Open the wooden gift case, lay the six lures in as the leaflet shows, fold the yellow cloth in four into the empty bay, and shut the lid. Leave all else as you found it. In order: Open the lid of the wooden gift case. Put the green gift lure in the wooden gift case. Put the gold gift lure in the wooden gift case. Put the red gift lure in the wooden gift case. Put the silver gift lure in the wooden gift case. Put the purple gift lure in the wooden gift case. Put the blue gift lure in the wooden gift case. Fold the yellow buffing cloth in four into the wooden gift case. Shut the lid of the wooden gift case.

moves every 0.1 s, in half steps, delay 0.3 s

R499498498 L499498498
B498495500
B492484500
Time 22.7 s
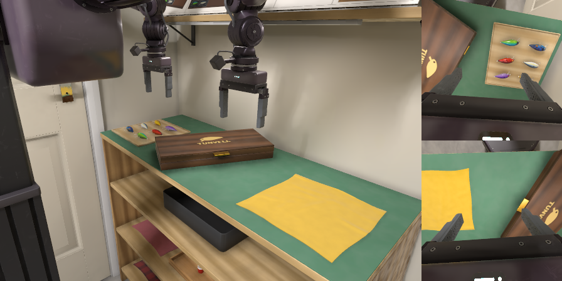C521 R521557430500600500430500572110e541466363 L456557511500600500430500572110e387464522

B485470501
B481460501
B479456500
B481461500
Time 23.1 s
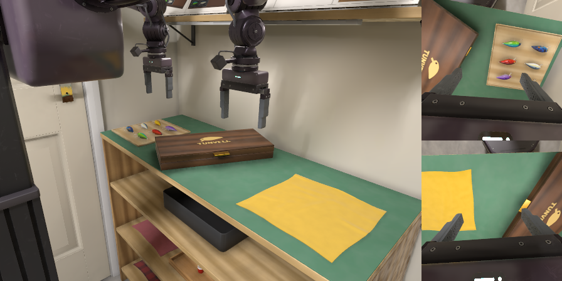C521 R522557427500600499430501572110e542466360 L457558508500600499430501571110e388464519

B487472501
B494487501
hold
hold
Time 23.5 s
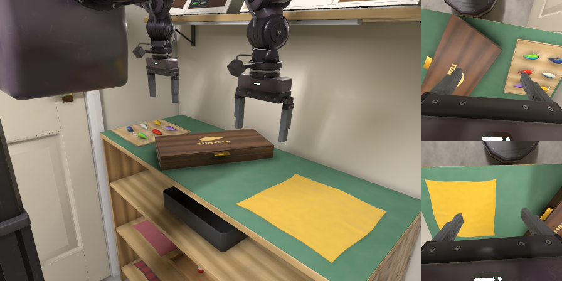C521 R530557405500600501430499572110e548466341 L464556486500600501430499572110e394463500

hold
hold
hold
hold
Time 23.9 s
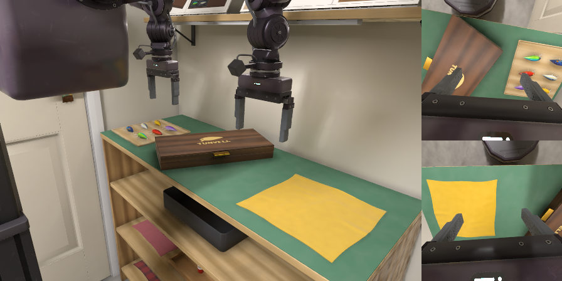C521 R529557407500600499430501571110e550466339 L463558488500600499430500571110e395464497

hold
L497502503
hold
R497498500500500500460 L497500500500500500460
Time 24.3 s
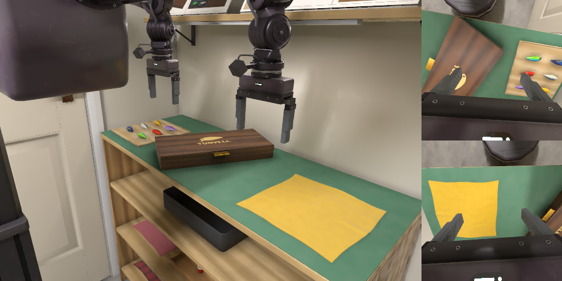C521 R530557404500600500430500572110e550466338 L464557485500600500430500571110e395464497

R494500502504488499460 L500504503499512496460
R488504508510474497460 L501514507497526490460
R483508514517462496500 L500526516495540485500
R478510521520450496460 L501532520497548481460
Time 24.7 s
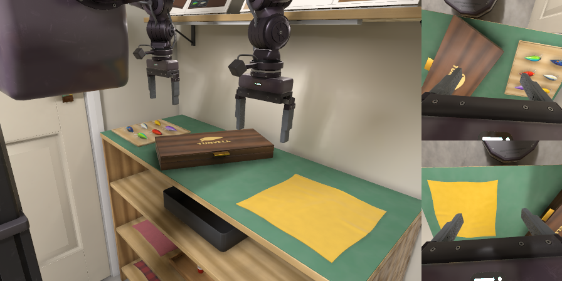C521 R529557406500600500429500571110e550466338 L464557486500600500431500572110e395464497

R475512524520444493471 L501528517499544483460
R474514525522444492500e500510487 L500520513498534486460
R474512525522446492500e500508484 L502518512500530487460
R475510524522448492500e498510488 L501520510500532487460
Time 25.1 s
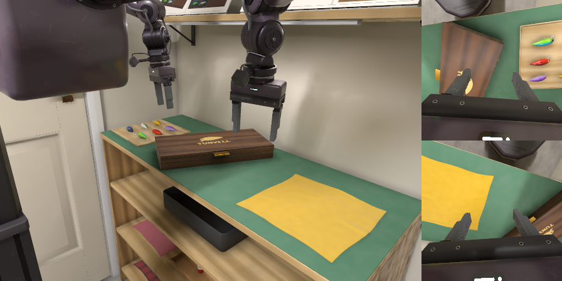C521 R526559410501599513410495543072e550468335 L464563490511599495457509590071e389467497

R479510518516460491500e499512490 L499522511501534486461e487506500
R482506513512470492500e502514496 L500522513501536483500
R482506513512472492500e500510497 L501520510503532485500
R479508515513470491500e500508497 L499518508502526487500
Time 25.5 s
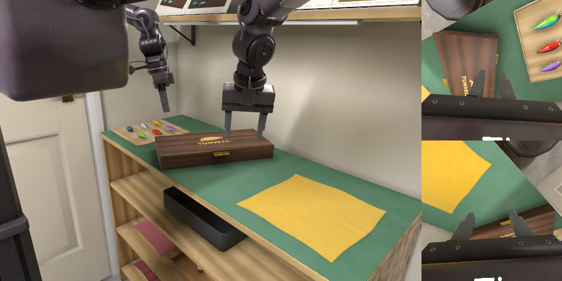C521 R520562415499596529400498504064e550470332 L465568493519598490482513598017e384471497

R474512519517460489500e502512499 L499518508503530485500e483522499
R470514526521452485500e502514499 L499522511504536480500
R470514523521454485500 L498522513506532482500
R473512521517462486500 L498516510505526485500
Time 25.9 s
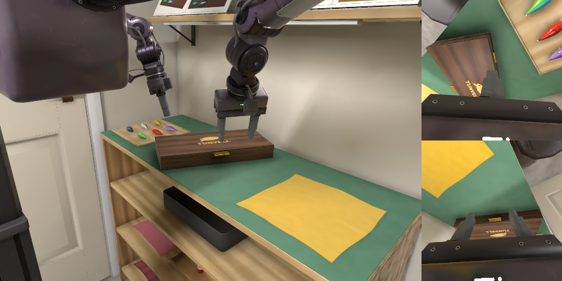C521 R516564419497593538402505480064e550472331 L465573496527595486508512599000e380473496

R477508517515470487500 L499518508507528484500
R480508514512476490500 L499524508508534482500
R476510515514472485500 L499526511510538478500
R467514523518462482500 L499530514512542474500
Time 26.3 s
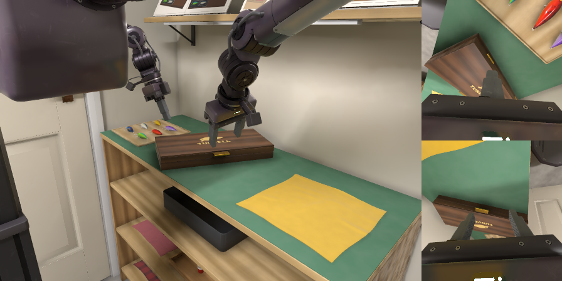C521 R510567424494587549415521452064e550475331 L465578498536592482532506595000e376477495

R462516527522458479500 L496526511512536477500
R464516528522460479500e501532517 L495516507508526482500e496522498
R469514522517468480500e502532514 L497508503505514490500
R475510514514476485500 L499502498
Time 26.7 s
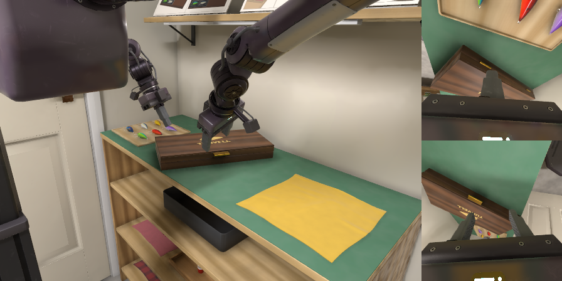C521 R504570429490582557433537436064e550479333 L465584501545586477558491581000e375480495

R475512516514476485500
R469516522517472480500
R457520529522464473500e496544529
R447524537525460468500e493554538
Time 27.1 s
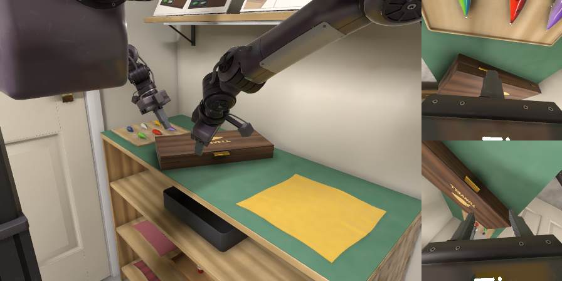C521 R497573434487576564455553428064e550485336 L464586502548584476565485575000e374482495

R446526538527460467500e487558543
R449524536527464467500e484556540
R457520526522472473500
R470514518516480481500
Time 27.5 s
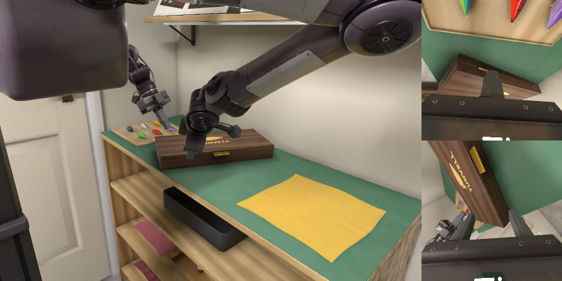C521 R486580443483566573493573432064e549497346 L465586502548584476565485575000e374482495

R485506507511490491500
hold
R500498497500500500500
hold
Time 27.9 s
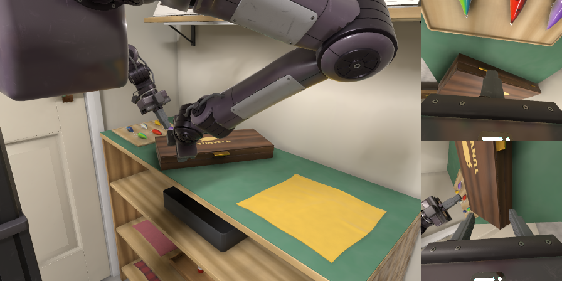C521 R479583448480560578515580442064e546503352 L465586502548584476565485575000e374482495

hold
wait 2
R499498496
R499498493 L500496494
hold
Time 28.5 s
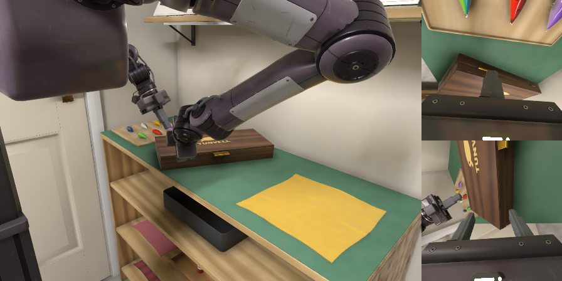C521 R479583448480559578515580442064e546504353 L465586502548584476565485575000e374482495

hold
hold
R498514513 L502530487
R494528526 L505558478
R492522531500498500500 L506554474
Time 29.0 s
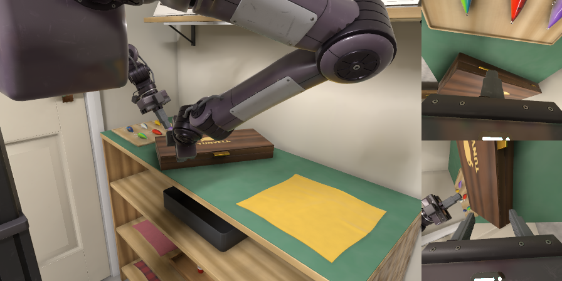C521 R479583448480559578515580442064e546504352 L465586502548584476565485575000e374482495

R492510531 L508532475
R493504522 L505514475
R493502514 L503502479
R496502511 L504498483
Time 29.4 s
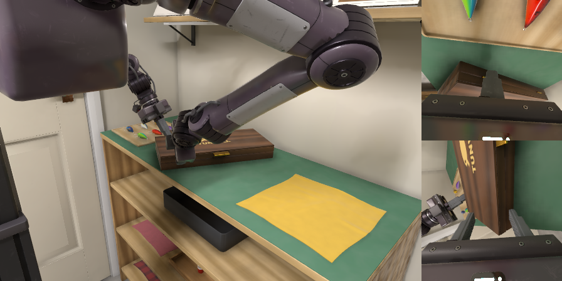C521 R478587453480559578515580443064e544507357 L466595499548584475565485575000e378486495

R498502513 L503498482
R496504517 L504498480
R495506522 L506498474
R493504529 L508498467
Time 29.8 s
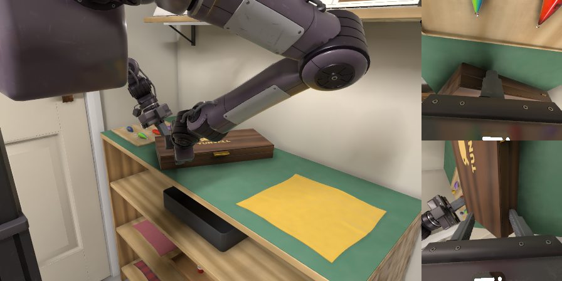C521 R477589456480561577516579441065e543508360 L466597496548585477564484575000e378487496

R492500533 L509498461
R485498529e490508522 L504498455
R477498522 L494498447
R465498511 L484498438
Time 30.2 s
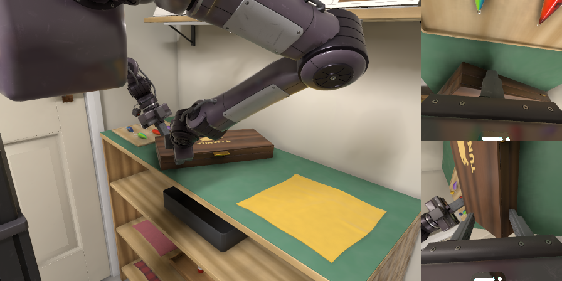C521 R477589456481562576516578440065e543508361 L466597496548585480563483576000e378487495

R456498501 L473498428
R456498501 L476498426
R461498504 L484498432
R475496516510500512500 L496498440
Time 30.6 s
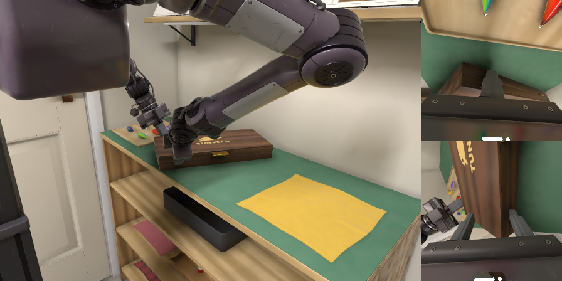C521 R475589455481564574517577438065e543508362 L465597495548586482562482577000e375487495

R484494527508500519500 L507498447
R489492530508502525500
R488492529509502526500
R485492529514500507500
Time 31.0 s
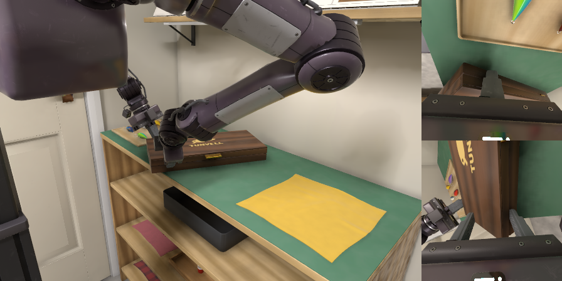C521 R470589451480564574516577438066e542509361 L459597490548586482562481577000e370487493

R479492528520498486500e482518531
R479492528520498483500 L510498450e510512502
R481492530519498492500
R483492530516500500500
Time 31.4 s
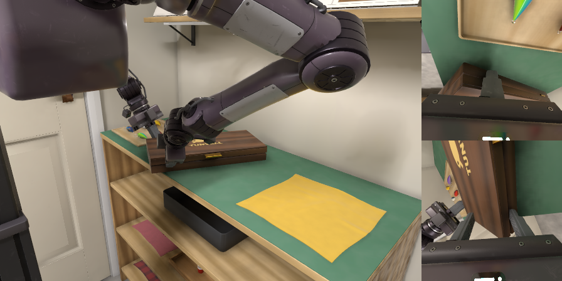C521 R471589451477564573510576436066e543509360 L459597490548586482562482577000e370487493

R485492529515500505500
hold
hold
R490492532511500522500
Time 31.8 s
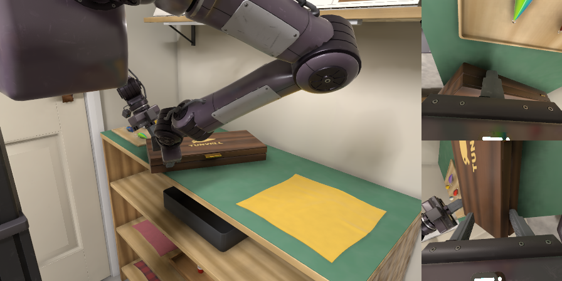C521 R469589451485565574521576438066e541510363 L459597490548586482562482577000e369487493

R493492532507500536500 L509498453
R495490531505502540500 L511498454
R495492531506502537500 L509498455
R495492528507502533500 L509498458
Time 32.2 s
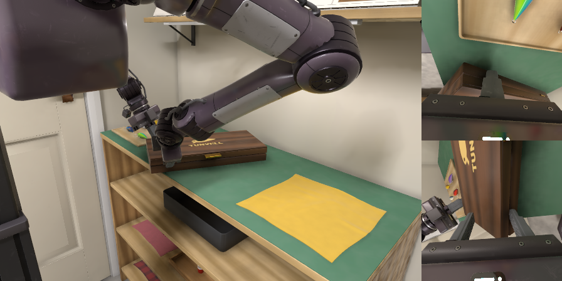C521 R470589451479565573515576437066e543509360 L459597490548586482562482577000e369487493

R494492524509502529500 L507498465
R495490512510500521500 L503498476
R493488501512500511500 L499498490
R494484500513500500500 L500498494
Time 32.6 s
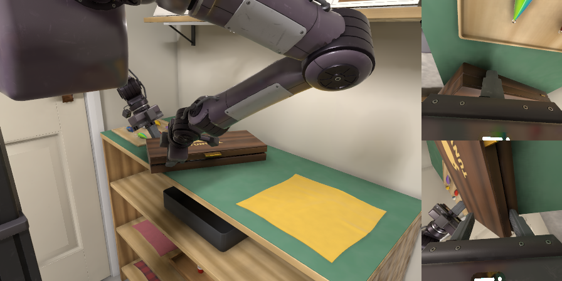C521 R471588451468563571499574433066e544508357 L459597490548586482562482576000e369487493

R491480502511500491500e500498506
R491484508510500481500e496498520 L501496492
R488486513512500474500e492504528 L502496490
R491490511511502470500 L500498494
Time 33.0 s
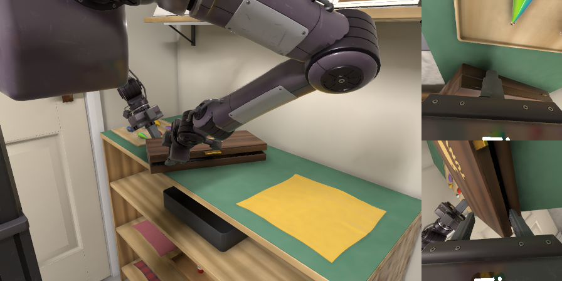C521 R471587451464559572495576435064e544508355 L459597490548585477564484575000e370488493

R491492505509502474500 L500498497
R496494501505500485500 L499498498
hold
R500498497502500499500
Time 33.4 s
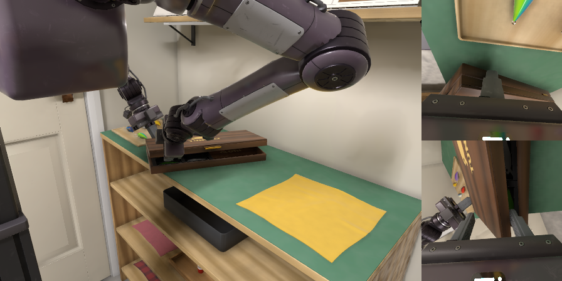C521 R469584453475560576509580441064e543509360 L459597490548584476564485575000e370488493

hold
hold
R501468504496500498504 L493476522500500500538
R501436510493500498500 L484458546
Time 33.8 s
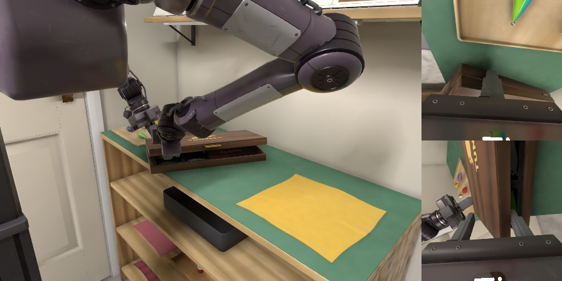C521 R468584454480560578515580442064e542509361 L459597490548584476565485575000e370488493

R499430517493500498500 L475464548507496505500
R494438524495500497500e503466529 L468478540512494511500
R492442531495502497500 L465486536513492512500
R490446538493502498500 L464490531513492515500
